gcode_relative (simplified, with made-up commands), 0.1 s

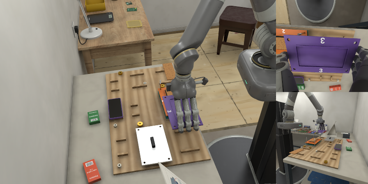R 447 181 136, 0 2 -100, -15 99 1, 152, tips 0 -112 163, 30 109 166, 0 108 166, -30 109 166. Base. Camera 560 1025 966, 6 -76 -65, -100 -2 -7

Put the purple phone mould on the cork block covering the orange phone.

G91 G1 X2.2 Y-23.5 Z4.6
